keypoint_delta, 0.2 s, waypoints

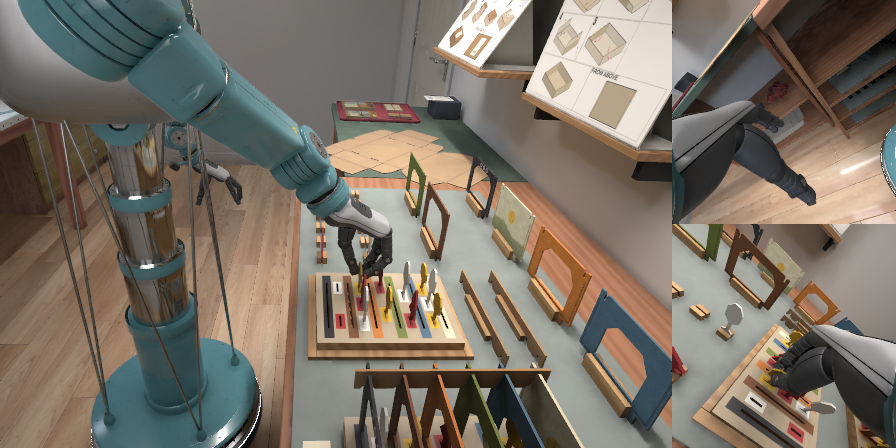R 62 401 576, -1 100 4, 100 0 7, 3, tips 15 38 125, 21 56 126, 4 56 125. L -328 599 1178, -1 100 0, -98 -1 -21, 96, tips 15 12 123, 21 -106 124, 4 -106 125. Base. Camera 1317, 3 49 87, 100 -5 0

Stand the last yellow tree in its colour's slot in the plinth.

R500500502494500496507500497t500495500i500505500m500505500 L499500500502502499502499500 B500500500
